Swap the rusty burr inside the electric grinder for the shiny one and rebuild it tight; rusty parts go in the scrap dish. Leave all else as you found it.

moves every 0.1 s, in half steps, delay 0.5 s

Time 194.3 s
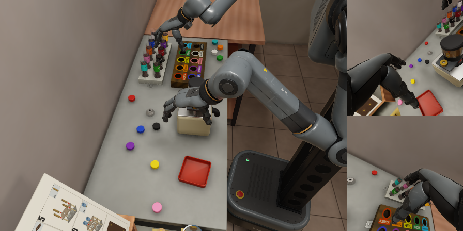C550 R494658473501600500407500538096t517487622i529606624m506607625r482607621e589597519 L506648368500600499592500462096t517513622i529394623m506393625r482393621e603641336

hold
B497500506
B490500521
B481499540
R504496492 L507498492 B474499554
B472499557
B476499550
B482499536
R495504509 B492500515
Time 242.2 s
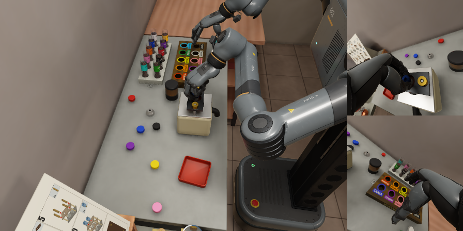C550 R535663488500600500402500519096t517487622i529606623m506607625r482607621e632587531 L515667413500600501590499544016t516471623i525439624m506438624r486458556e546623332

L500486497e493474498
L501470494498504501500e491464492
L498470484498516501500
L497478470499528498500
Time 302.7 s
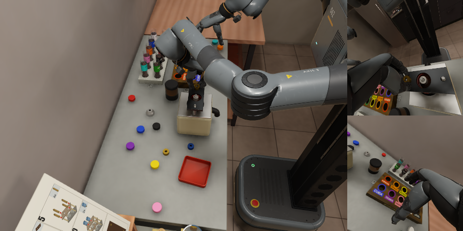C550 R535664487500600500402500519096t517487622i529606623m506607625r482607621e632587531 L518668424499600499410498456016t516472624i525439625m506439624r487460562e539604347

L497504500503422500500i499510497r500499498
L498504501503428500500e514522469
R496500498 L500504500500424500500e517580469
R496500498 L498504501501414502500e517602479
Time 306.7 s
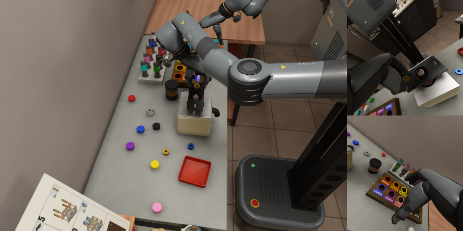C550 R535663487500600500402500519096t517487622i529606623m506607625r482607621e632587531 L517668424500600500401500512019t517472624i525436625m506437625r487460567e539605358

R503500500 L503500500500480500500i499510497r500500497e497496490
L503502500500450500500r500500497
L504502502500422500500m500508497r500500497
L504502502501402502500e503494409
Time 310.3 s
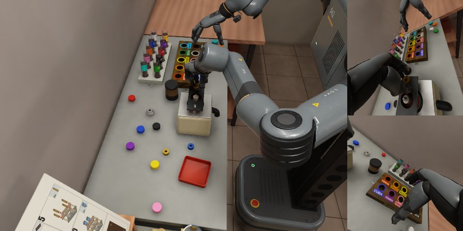C550 R535663487500600500402500519096t517487622i529606623m506607625r482607621e632587531 L518666424500600499532499405024t516474623i525433624m506433624r487460562e547603317

R499500498 L503498500500604497500
R500502500 L501498502499610498500
R501502502 L500502500499610498500r500500501e484514606
L499502498497602500500
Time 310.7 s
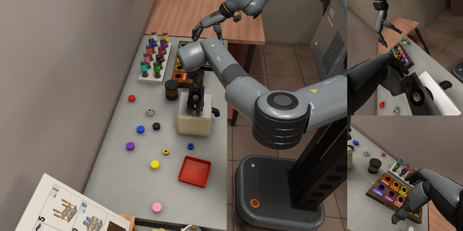C550 R535663487500600500402500519096t517487622i529606623m506607625r482607621e632587531 L517666424499600499472499404025t517474623i525432624m506433624r487460566e544597323

L500502497497588500500
L500504497497566500500t500496500i500504500m500505500
L500506497498540501500e500494538
L500508497498518501500t500501500i500504500
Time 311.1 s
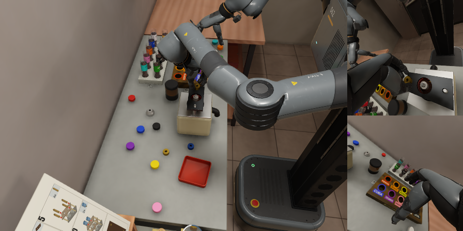C550 R535664487500600500402500519096t517487622i529606623m506607625r482607621e632587531 L518666425499600501413500451025t517474623i525432624m506433624r487460566e540603339

L502506499498506501500i500504500m500505500
Li500504500m500499500
Li500502500m500499500
L499500498t501493499m500502499r500500499
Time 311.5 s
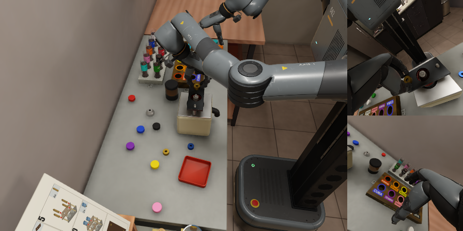C550 R535663487500600500402500519096t517487622i529606623m506607625r482607621e632587531 L518667424500600501400500507022t517473623i525434624m506435624r487460567e539605356

L497500500500486500500t501488498i500503499m500505498r500500497
L498500501500456500500t501491499i500502499m500504499
L500502500500426500500t501491498i500504498m500504498r500500497
L502502499501406502500t501490497i500505498m500505498r500500497e502498412
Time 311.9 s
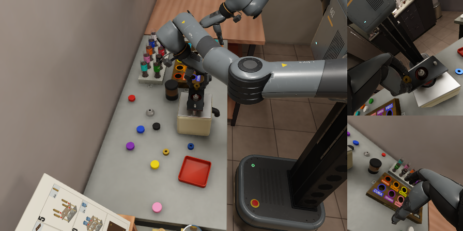C550 R535663487500600500402500519096t517487622i529606623m506607625r482607621e632587531 L518668424500600500401499512020t517475623i525438625m506438625r487460567e539604358

L501502502501394502500t501488497i500506498m500506498r500500497
L501502502500390500500t502487496i499507498m500507497r500500497
L501502502502392499500t502485496i499508498r500500497e522478404
L498502501501394502500t502484496m500508497
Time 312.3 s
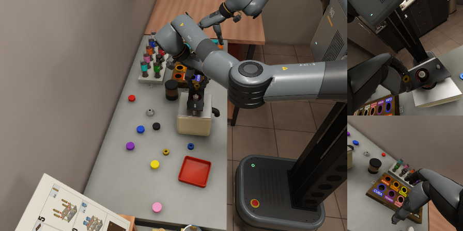C550 R535663487500600500402500519096t517487622i529606623m506607625r482607621e632587531 L517668424499600499401499490018t517472623i525437625m506438624r487460564e539604355

L498502501501398502500r500499497e520444441
L497502500501412502500
L497504500501424502500e513474472
L500504500501428502500r500499499e514528469
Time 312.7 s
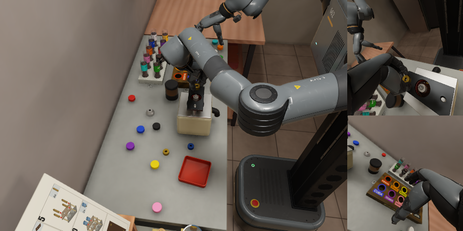C550 R535663487500600500402500519096t517487622i529606623m506607625r482607621e632587531 L517668424500600498437499422016t516472623i525438624m506439624r487460561e540603335

L501504502501422502500e517578469
L498502501501414502500e516604482
L497502500501404502500
L497502500500394503500
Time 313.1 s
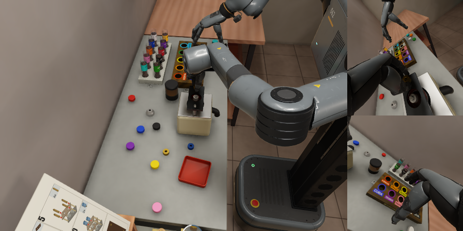C550 R536663487500600500402500519096t517487622i529606623m506607625r482607621e632587531 L517667424500600499503499400016t516471623i525438624m506439624r487459558e545593322

L497502502500390503500
L497502500500390503500t503485496i499507498m500507498r500499499
L496500498498398501500t502493498i500503499m500503499r500499500e483538582
L497500500497414502500t501500500i500499500m500500499r500501500
